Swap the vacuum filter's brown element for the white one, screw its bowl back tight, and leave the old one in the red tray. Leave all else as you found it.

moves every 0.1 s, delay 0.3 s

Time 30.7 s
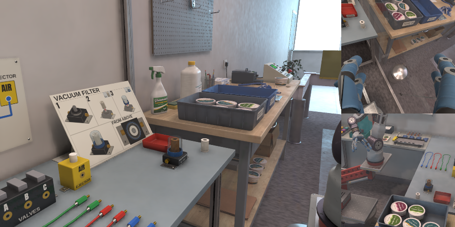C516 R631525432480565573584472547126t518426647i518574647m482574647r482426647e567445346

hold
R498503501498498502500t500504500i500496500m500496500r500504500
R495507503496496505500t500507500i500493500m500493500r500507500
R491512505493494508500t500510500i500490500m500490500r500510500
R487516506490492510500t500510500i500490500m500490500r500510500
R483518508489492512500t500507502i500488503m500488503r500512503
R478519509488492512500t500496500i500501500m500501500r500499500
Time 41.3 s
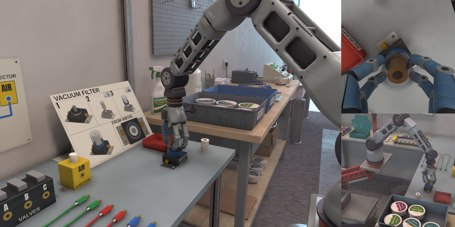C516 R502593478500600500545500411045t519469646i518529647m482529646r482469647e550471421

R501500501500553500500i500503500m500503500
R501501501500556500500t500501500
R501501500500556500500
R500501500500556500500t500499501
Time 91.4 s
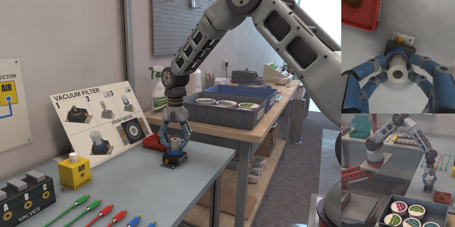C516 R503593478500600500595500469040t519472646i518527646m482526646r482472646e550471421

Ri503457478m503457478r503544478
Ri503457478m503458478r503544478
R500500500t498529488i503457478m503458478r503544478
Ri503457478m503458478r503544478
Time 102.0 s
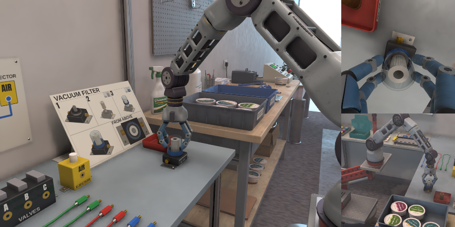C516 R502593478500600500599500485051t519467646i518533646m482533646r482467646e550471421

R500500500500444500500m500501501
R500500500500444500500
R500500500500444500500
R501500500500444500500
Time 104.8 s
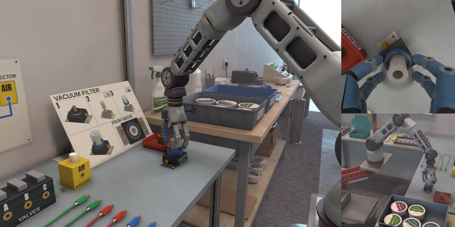C516 R502593478500600500546500411052t519466647i518534646m482535647r482466646e550471421

Rt500510500i500490500m500490500r500510500
R500500500500502500500t499500500i500494500m500494500r500501500
R500500500500512500500t500506498i500491498m500492498r500509498
R500501500500525500500t500519494i500474491m500475491r500526491
R500500500500539500500t500531488i500460481m500460481r500542481
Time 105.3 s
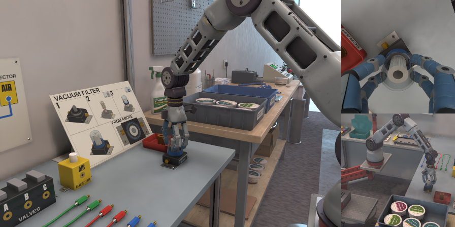C516 R502593478500600500545500411044t519470647i518530647m482530647r482470647e550471421

R500500500500550500500t500533486i500455477m500456478r500546477
R500500500500555500500i500456478
R500499500500556500500r500544478
R501499499500556500500
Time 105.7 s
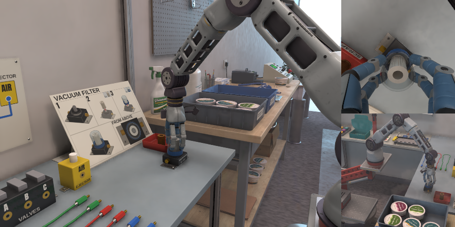C516 R502593478500600500513500401040t519472646i518528646m482527646r482471646e550471421

R501499499500556500500m500457478
R501499499499556500500
R500499499499556500500
R500499499500556500500
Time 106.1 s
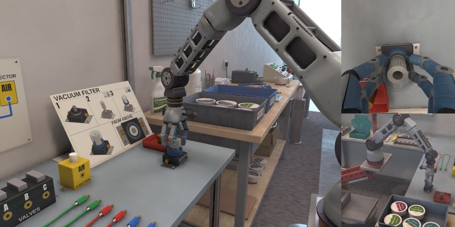C516 R502593478500600500437500422039t520473646i518528646m482527646r482472646e550471421

R501499499500556500500
R501499499500557501500
R500499499500557501500
R500499499499556500500
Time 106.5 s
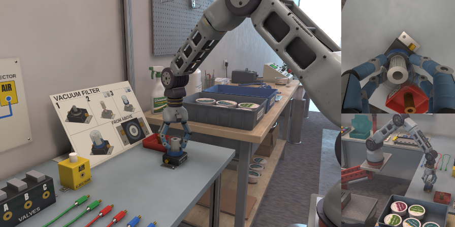C516 R502593478500600500400500493039t520473646i518528646m482527646r482472646e550471421

R500499499499556500500
R500499499500556500500
R500499499500556500500
R500499499500556501500
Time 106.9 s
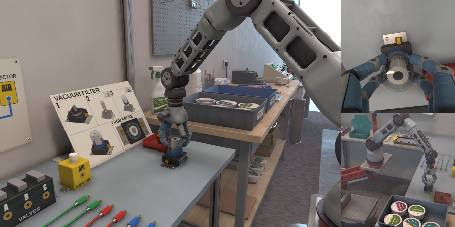C516 R502593478500600500427500569039t520473646i518528646m482527646r482473646e550471421

R500499499500556501500
R500499499500556500500
R500499499499556500500
R500499499500556501500
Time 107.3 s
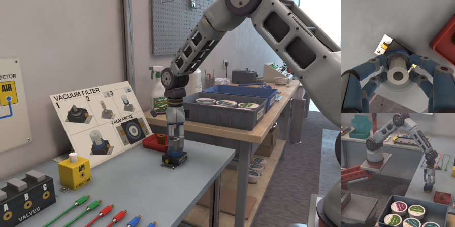C516 R503593478500600500501500600039t520473646i518528646m482527646r482473646e550471421

R500499500500557501500
R500499500500557500500
R500499500500556500500
R500499499500556500500
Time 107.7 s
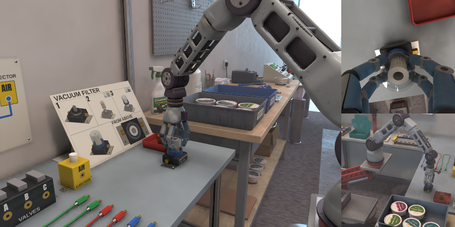C516 R503593478500600500574500568039t520473646i518528646m482527646r482473646e550471421

R500499500500555501500
R500499500500550500500
R500499500500541500500
R500499500500524500500
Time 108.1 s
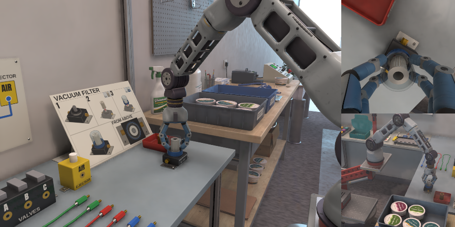C516 R502593478500600500600500491039t520473646i518528646m482527646r482472646e550471421

R500499500500509500500
hold
Rt498531487i501456478m501457478r501543478
Ri501456478m501457478r501543479
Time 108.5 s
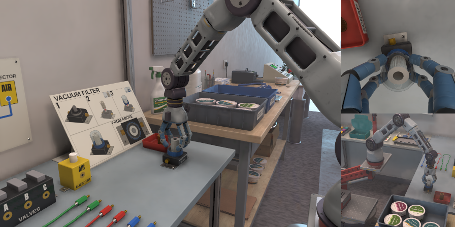C516 R502593478500600500579500438039t520473646i518528646m482527646r482472646e550471421

Ri501456478m501457478r501543479
R500498500i501456478m501457478r501543478
Ri501456478m501457478r501543478
Ri501456478m501457478r501543479
Ri501456478m501457478r501543479
Ri501456478m501457478r501543479
Ri501456478m501457478r501543479
Rt499516495i501476492m501476492r501524492
Rt500499500i500499500m500499500r500501500
Ri500501500m500501500r500499500
hold
Rt500500499
Ri500499500m500500499r500500499
R501499499500494500500t500496500i500504500m500504500r500496500
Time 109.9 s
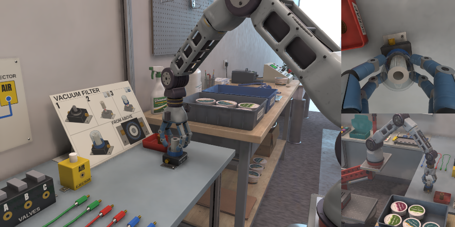C516 R502593478500600500578500437044t519470646i518530647m482530647r482470647e550471421

R501499500500484500500t499495501m500505500r500495500
R500499500500470500500t499494501i500504500r500495500
R500500500500458500500t499498500i500502500m500502500r500498500
R500500499500450500500
R500500500500448500500t500501500r500501500
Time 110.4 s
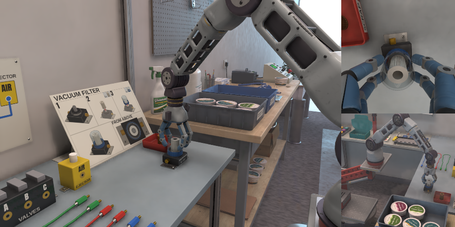C516 R503593478500600500584500446050t519467646i518533647m482533646r482467647e550471421

R500500500500448500500
R500501500500448500500
R500501500500447500500
R500500500500447500500
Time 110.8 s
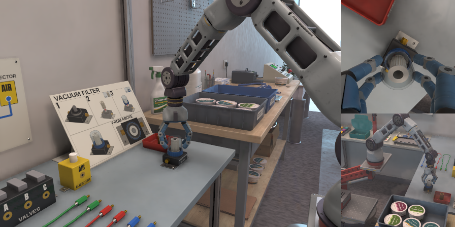C516 R502593478500600500599500511054t518465646i518535647m482535646r482465646e550471421

R500499500500448500500
R500500500500448500500
R500500500500447500500
R500500500500447500500
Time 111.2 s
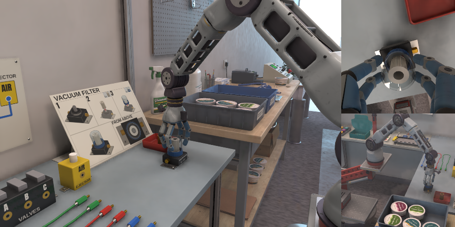C516 R502593478500600500563500577054t518465646i518535647m482535646r482465647e550471421

R500500500500448500500
R500500500500448500500
R500500500500447500500
R500500500500447500500
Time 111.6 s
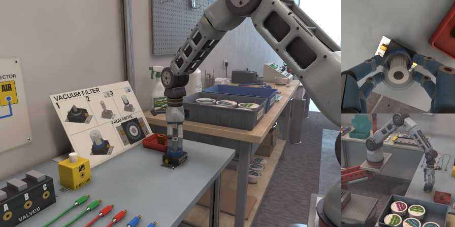C516 R502593478500600500491500600054t518465646i518535647m482535646r482465647e550471421

R500500500500448500500
R500500500500448500500
R500500500500448500500
R500500500500447500500
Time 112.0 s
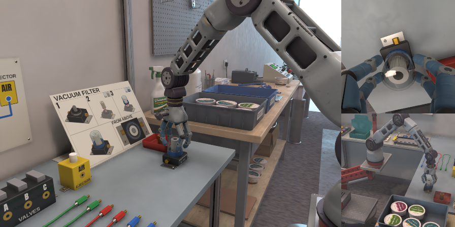C516 R502593478500600500424500565054t518465646i518535647m482535646r482465647e550471421

R500500500500447500500
R500500500500448500500
R500500500500448500500
R500500500501447500500
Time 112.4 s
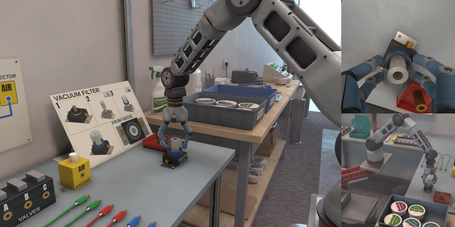C516 R502593478500600500400500494054t518465646i518535647m482535646r482465647e550471421

R500500500501451500500
R500500500500457500500
R500500500500469500500
R500500500500485500500
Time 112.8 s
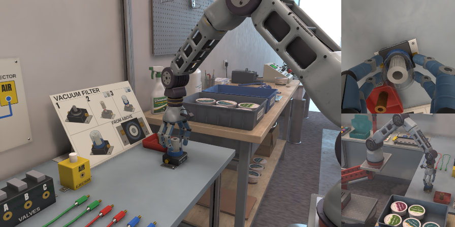C516 R502593478500600500432500426054t518465646i518535647m482535646r482465647e550471421

hold
hold
hold
hold
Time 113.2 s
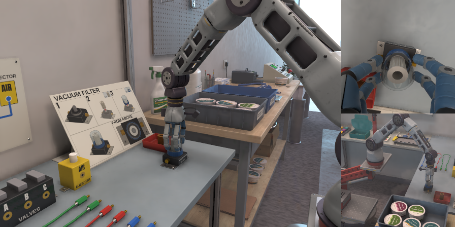C516 R502593478500600500472500404054t518465646i518535647m482535646r482465647e550471421

hold
R500501500
hold
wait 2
Rt500503500i500496500m500497500r500503500
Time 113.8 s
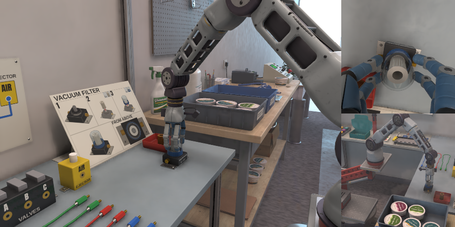C516 R502593478500600500472500404054t518465646i518535647m482535646r482465647e550471421

Rt500507500i500493500m500493500r500507500
Rt500510500i500490500m500490500r500510500
R500500500500502500500t500503499i500495499m500496499r500505499
R500500500500512500500t500513496i500480494m500481494r500521494
R500500500500525500500t500525490i500464484m500465485r500536484
R500500500500539500500t500531487i500457479m500458480r500544479
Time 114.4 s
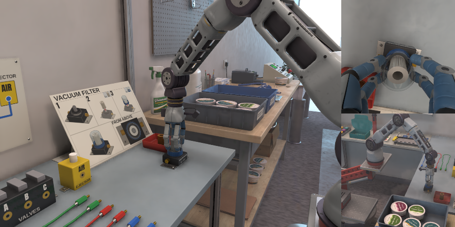C516 R502593478500600500471500404044t518470647i518530647m482530647r482469647e550471421

R500500500500550500500r500542480
R500499500500556500500t499529488i500459480
R500499500499557500500
R500499500499557500500
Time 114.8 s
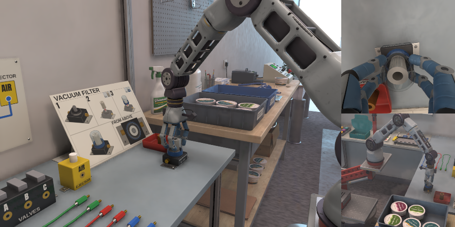C516 R502593478500600500434500425039t519472645i518527646m482527645r482472646e550471421

R500499500500557500500
R500499499500557500500
R500499499500557500500
R501499500500557500500
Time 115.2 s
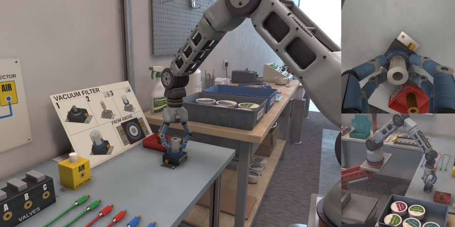C516 R502593478500600500400500499039t519473645i518527646m482527645r482472646e550471421

R501499500500557500500
R500499499500557501500
R500499499500557501500
R500499500499557500500
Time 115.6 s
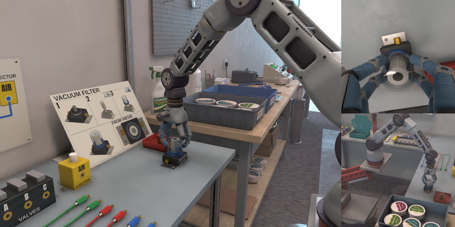C516 R502593478500600500432500573039t519473645i518528646m482528645r482472646e550471421

R500499500499557500500
R500499499500557500500
R500499499500555501500
R500499499500546501500
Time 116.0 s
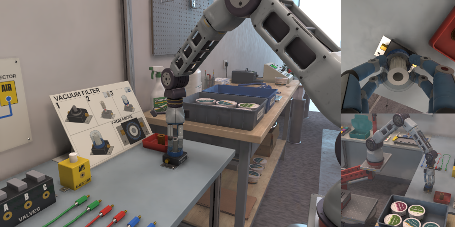C516 R502594478500600500508500600039t519473645i518527646m482528645r482472646e550471421

R500499500500535500500
R500499499500523500500
R500499499500515500500
R500499499500511500500
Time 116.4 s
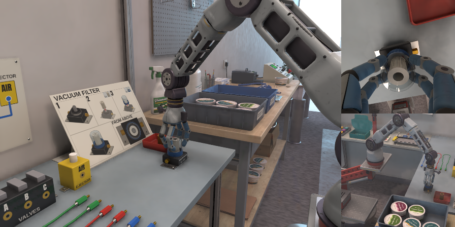C516 R502594478500600500573500569039t519473645i518528646m482528645r482472646e550471421

R500499499500511500500
R500499499500511501500
R500499499500510501500
R500499499500508500500
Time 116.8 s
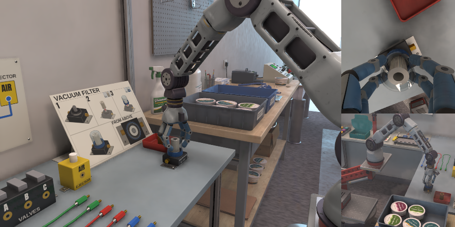C516 R502594478500600500586500551039t519473645i518528646m482528645r482472646e549471421

R500499499500506500500
R500499499500505500500
R500499499500504500500
R500499499500504500500
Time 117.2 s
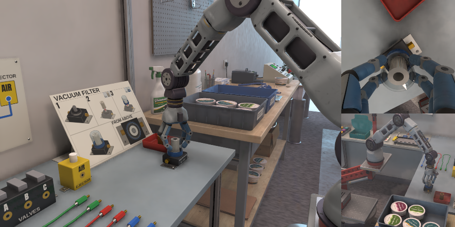C516 R502594478500600500592500540039t519473645i518528646m482528645r482472646e550471421

R500499499500504501500
R500499499500504501500
R500499499500505500500
R500499499500505500500
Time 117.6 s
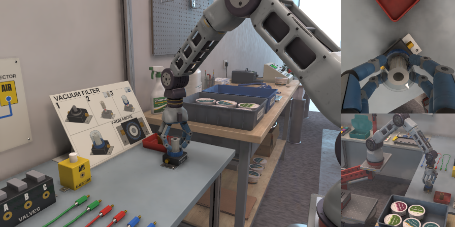C516 R502594478500600500594500535039t519473645i518528646m482528645r482472646e549471421

R500500500500500500500
hold
hold
hold
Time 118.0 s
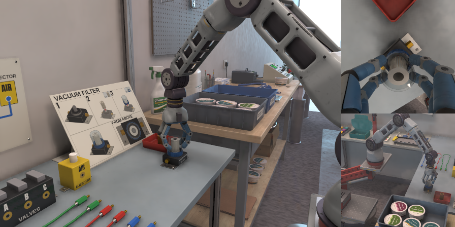C516 R502594478500600500595500532039t519472645i518528646m482528645r482472646e550471421

hold
Rt500523492i501466486m501466486r501534486
Rt500509498i500486497m500486497r500514497
Rt500499500i500500501m500500501r500500501
Ri500501500r500499500
Rm500500499
R500499500t500500499i500500499m500500499r500500499
R500490500t500498500i500502500m500502500r500499500
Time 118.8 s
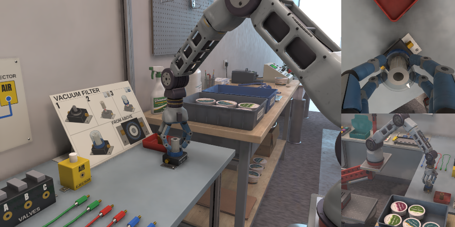C516 R502593478500600500594500534042t519471646i518529647m482529646r482471646e550471421

R500479499t500494500i500507500m500506500r500494500
R502464498501499502500t499489501i500511500m500511500r500489500
R503457497502496504500t500488501i500513500m500513500r500487500
R506463495504492507500t500488500i500512500m500512500r500487500
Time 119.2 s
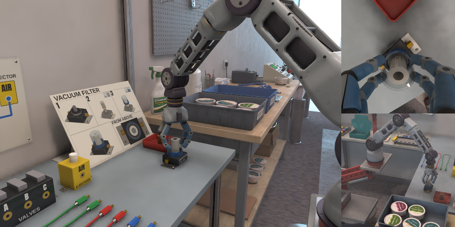C516 R502592478500600500594500533046t519469645i518531646m482531646r482469646e550471421

R507477493505488509500t500489500i500511500m500511500r500489500
R508485491506487511500t500489500i500511500m500511500r500489500
R507488490507487511500t500489500i500511500m500512500r500489500
R508488491507487511500t500493500
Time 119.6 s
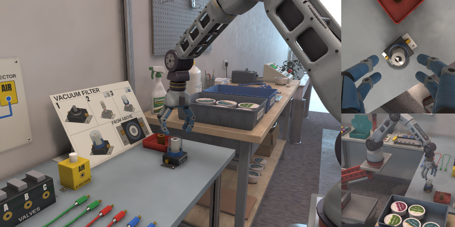C516 R503577477494600503592504538072t519456646i518544646m482543646r482456646e557462413

R508488491508486510500
R508488491509486510500
R508488491509487510500
R508489492509487509500
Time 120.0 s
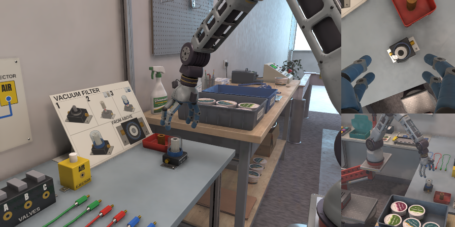C516 R506571473477597510582513556097t519443646i518556647m482556646r482444646e566454405

R507489492510487508500
R507489492510487508500
R507489492510488508500
R505492494508490506500
